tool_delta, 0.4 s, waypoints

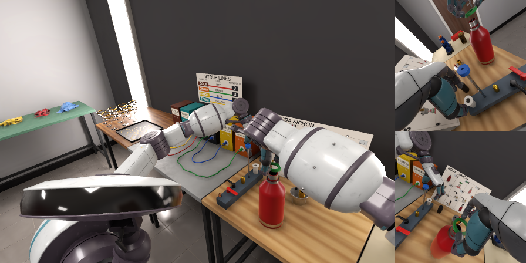R 217 466 620, -2 99 10, 75 -5 66, 26, tips 25 26 133, 25 90 136, 9 55 80. L 226 591 895, 0 100 0, -66 0 75, 50, tips 22 -23 153, 30 -93 155, 6 -93 154. Base. Camera 1577, -5 43 90, 99 11 0

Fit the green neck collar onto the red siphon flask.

R502500511499501500485t500503498i501494498m500500500 L500499500500500500501t500500500i500500500m500500500 B500500500
